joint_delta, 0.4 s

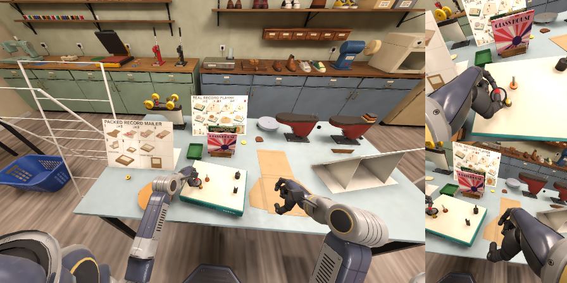R joints 2 -3 19 139 26 -98 12, 362 -196 241, 9 40 -91, 98 -21 0, 29, tips 16 17 107, 16 77 107, 6 43 74, -10 40 66, -21 39 59. L joints 24 3 -27 100 13 -59 20, 496 120 96, 10 -41 -91, -98 -18 -3, 2, tips 19 -34 106, 20 -58 108, 7 -45 63, -10 -43 56, -22 -42 50. Torso joints 691. Base. Camera 114 7 737, 73 6 -69, 8 -100 0

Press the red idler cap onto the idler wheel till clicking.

R500501500499500500500501t500500500i499500500m500500499r500500500l500500499 L500499501493500509498498t501493497i501508496m500500500r500500500l500500500 B500500500
